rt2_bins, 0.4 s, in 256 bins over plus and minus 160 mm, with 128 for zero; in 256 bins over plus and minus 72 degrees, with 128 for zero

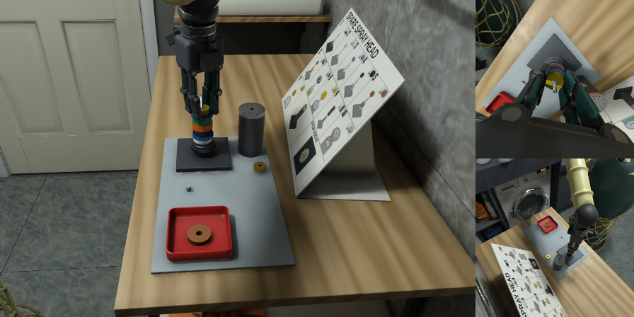R 643 242 138, 0 1 -100, 88 48 1, 29. Camera 644 -502 540, 8 80 -59, 100 -9 2

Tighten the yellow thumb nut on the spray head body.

0 128 128 128 128 128 129 92
